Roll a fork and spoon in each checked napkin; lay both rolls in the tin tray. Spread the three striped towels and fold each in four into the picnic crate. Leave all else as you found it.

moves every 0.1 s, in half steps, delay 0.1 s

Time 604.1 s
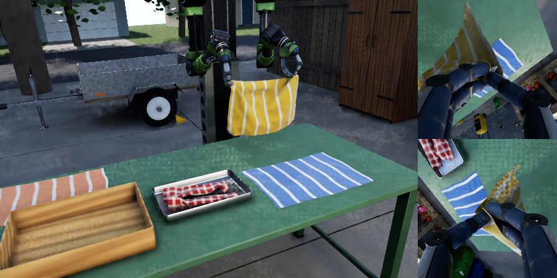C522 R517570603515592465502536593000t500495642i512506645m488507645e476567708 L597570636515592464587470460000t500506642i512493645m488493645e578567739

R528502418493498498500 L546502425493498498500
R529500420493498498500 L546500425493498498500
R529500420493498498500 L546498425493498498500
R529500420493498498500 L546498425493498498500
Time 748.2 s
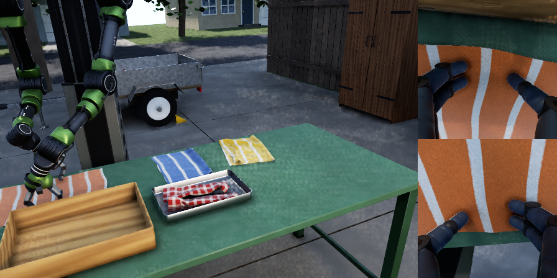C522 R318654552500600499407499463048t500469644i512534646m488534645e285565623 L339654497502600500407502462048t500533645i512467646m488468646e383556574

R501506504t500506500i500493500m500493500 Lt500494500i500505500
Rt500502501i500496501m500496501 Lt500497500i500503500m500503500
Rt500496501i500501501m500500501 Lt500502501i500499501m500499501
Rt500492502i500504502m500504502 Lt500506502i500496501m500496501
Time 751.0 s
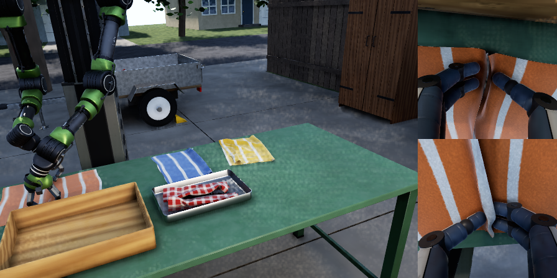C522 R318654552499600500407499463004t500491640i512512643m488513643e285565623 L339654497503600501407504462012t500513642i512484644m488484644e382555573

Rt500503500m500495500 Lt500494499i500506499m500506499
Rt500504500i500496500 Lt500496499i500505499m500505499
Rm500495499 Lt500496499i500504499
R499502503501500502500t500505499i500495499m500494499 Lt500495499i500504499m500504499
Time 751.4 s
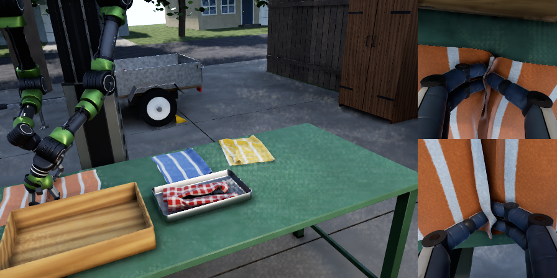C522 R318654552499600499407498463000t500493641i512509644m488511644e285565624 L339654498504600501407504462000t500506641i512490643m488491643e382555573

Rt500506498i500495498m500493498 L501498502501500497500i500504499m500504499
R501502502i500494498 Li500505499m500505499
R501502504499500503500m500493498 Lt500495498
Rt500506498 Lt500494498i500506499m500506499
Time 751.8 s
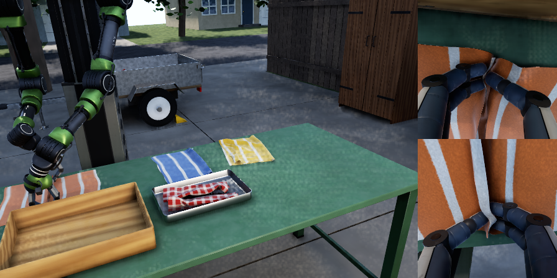C522 R318654552498600499407498463000t500493641i512508644m488510644e285565623 L339654498505600502408505462000t500506642i512491644m488491644e382555573

hold
Rm500493498 L501500502501500497500i500506498m500506498
R501502502499500503500t500507497 Lt500493497i500507498m500507498
Ri500494498 Lt500492497
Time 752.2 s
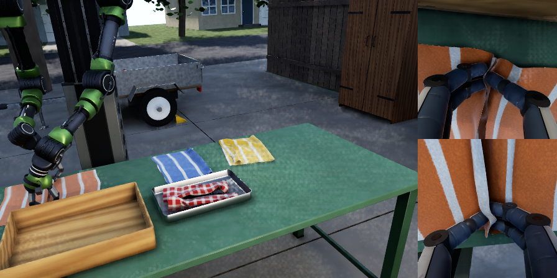C522 R318654552497600499407497463000t500494642i512508644m488510645e284565624 L339654498506600502408506462000t500506642i512491645m488492645e382555573

Rm500492497
R499502503 L501500502i500507497
Li500508497m500508497
Lt500491496
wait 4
R501500502 L501500502
R501498502 L501496502
R501492502 L501492504
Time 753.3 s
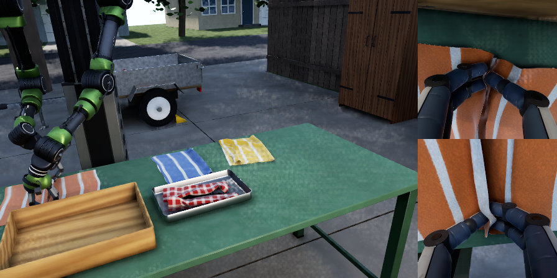C522 R318654552496600498407496463000t500494642i512507644m488510645e284564624 L339654498506600503408507462000t500506643i512491645m488492645e381555572

R501488502 L501486504
R502482499 L501482504
R502478499 L499476504
R502470499 L499470504
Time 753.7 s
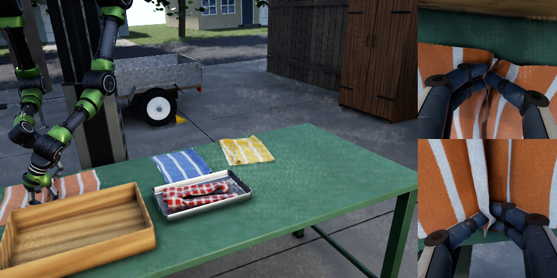C522 R318652552496600498407496463000t500494642i512507644m488509645e284564624 L339652498506600503408507462000t500506643i512492645m488492645e382556574

R500466500 L499464504499500503500
R500458500501500497500 L501458504
R499454503 L503454503498500505500
R500452500501500497500 L503454503498500505500
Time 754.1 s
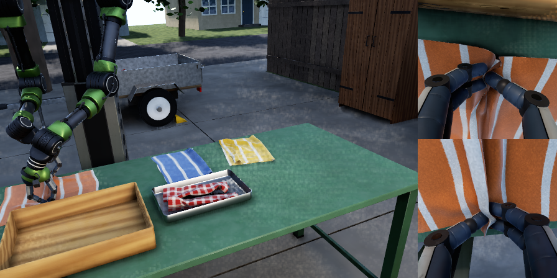C522 R318646551497600498407496463000t500494642i512507644m488509645e284564626 L339646498505600502408505462000t500506643i512492645m488492645e383558578

R500456500501500497500 L503458503498500505500
R500470500 L501470504
hold
hold
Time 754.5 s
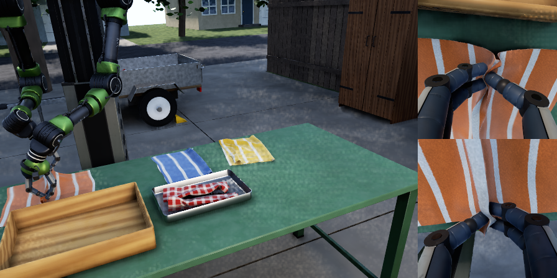C522 R318640551498600499407498463000t500494642i512507644m488509645e284564627 L339640499503600501407503462000t500506643i512492645m488492645e385560582

hold
hold
hold
hold
L499498503
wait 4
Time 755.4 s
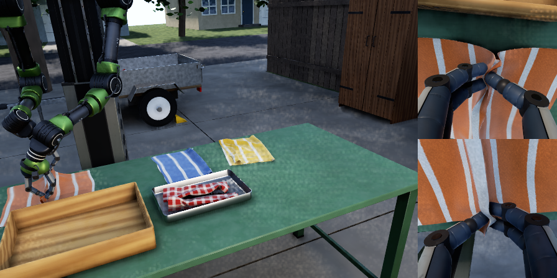C522 R318640551498600499407498463000t500494642i512507644m488509645e284564627 L339640499503600501407503462000t500506643i512492645m488492645e385560582

R501498502
R501488502e500490500 L501488502e499488498
R501472502e500472500 L501472502e499472498
R501454502e500456500 L501454502e500456500
R501446504e499448498 L501446502e500448500
R501452504e499450498 L501450504e499448498
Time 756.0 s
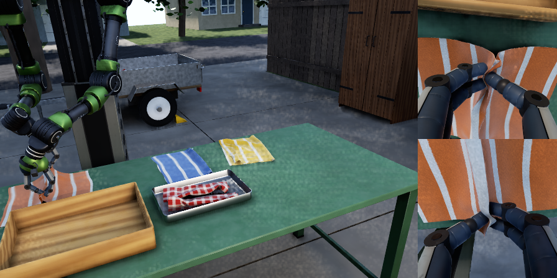C522 R318636551498600499407498463000t500494642i512507644m488509645e284560627 L339636498503600501407503462000t500506643i512492645m488492645e385556582

R501466502e501464497 L501466502e499464498
hold
hold
R501498502
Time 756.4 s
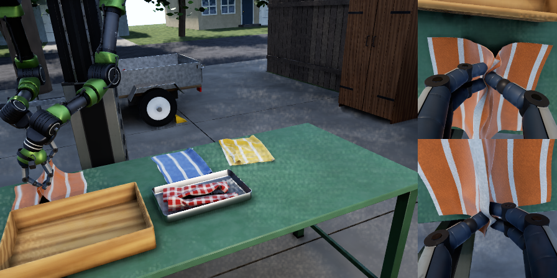C522 R318630551498600499407498463000t500494642i512507644m488509645e284554627 L339630499503600501407503462000t500506643i512492645m488492645e385550582

hold
hold
hold
L501498504
hold
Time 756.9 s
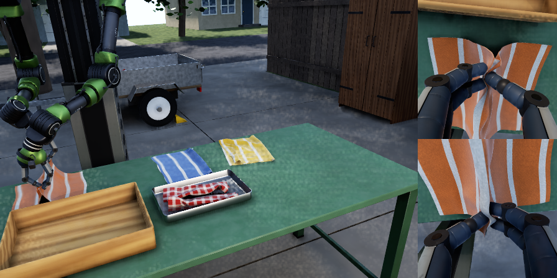C522 R318630551498600499407498463000t500494642i512507644m488509645e284554627 L339630499503600501407503462000t500506643i512492645m488492645e385550582

R503496501 L501496502
R503488501 L503486501
R503474501 L503474503
R501454504499498498500 L503454503501500502500
R504440505 L506440504
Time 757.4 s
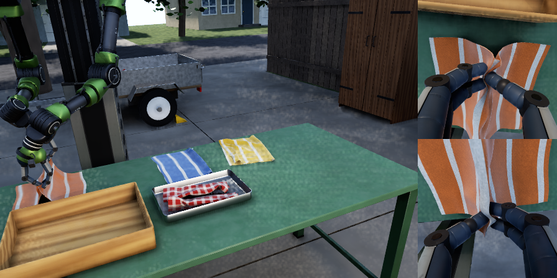C522 R318628551498600499407498463000t500494642i512507644m488509645e284554627 L339628498503600501407503462000t500506643i512492645m488492645e386550582

R504432505501500497500 L508430504499500503500
R506430506 L508428506
R508430506501500497500 L511430507
R510432505 L513432508
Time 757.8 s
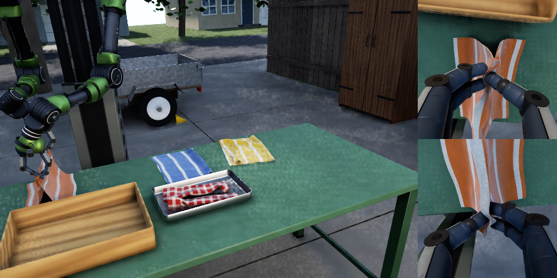C522 R319618552499600500407499462000t500494642i512507644m488509645e283553629 L340618499501600500407501462000t500506643i512492645m488492645e387551585

R513434506 L515434507501498502500
R515436507 L518434509
R520436510 L523436511
R528438513 L528438513
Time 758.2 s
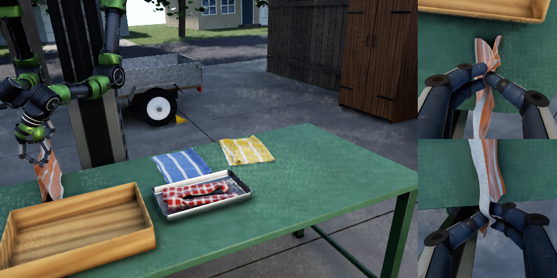C522 R321607552500600500407500462000t500494642i512507644m488509645e283553630 L342607500500600500408500462000t500506643i512492645m488492645e389552587

R536438517 L533438516
R538444518 L536442517
R533454516 L533454516500500500500
R523468511 L526468512
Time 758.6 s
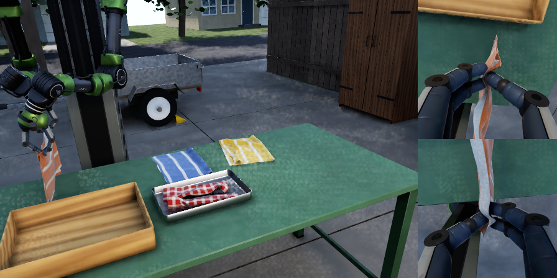C522 R326597555500600500408500462000t500494642i512507644m488509645e280553629 L347597502500600500408500462000t500506643i512492645m488492645e391553590

R513482508 L515482507
hold
R503496503
R501498502
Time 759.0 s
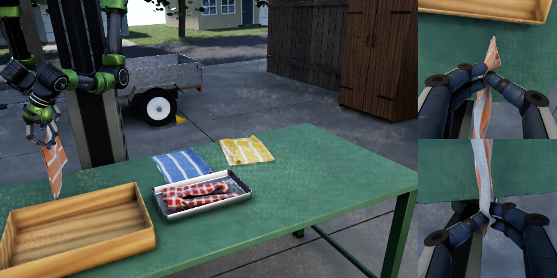C522 R329593556500600500408500462000t500494642i512507644m488509645e279553627 L350593503500600500408500462000t500506643i512492645m488492645e392553591

hold
hold
hold
hold
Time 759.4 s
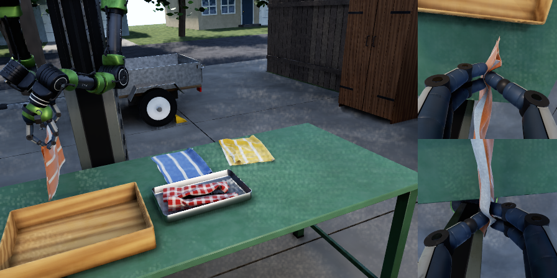C522 R329593556500600500408500462000t500494642i512507644m488509645e279553627 L350593503500600500408500462000t500506643i512492645m488492645e392553591

hold
hold
hold
hold
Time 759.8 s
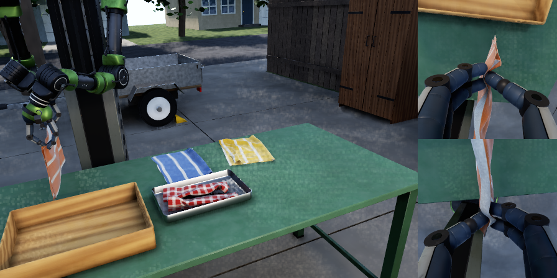C522 R329593556500600500408500462000t500494642i512507644m488509645e279553627 L350593503500600500408500462000t500506643i512492645m488492645e392553591

hold
hold
hold
hold
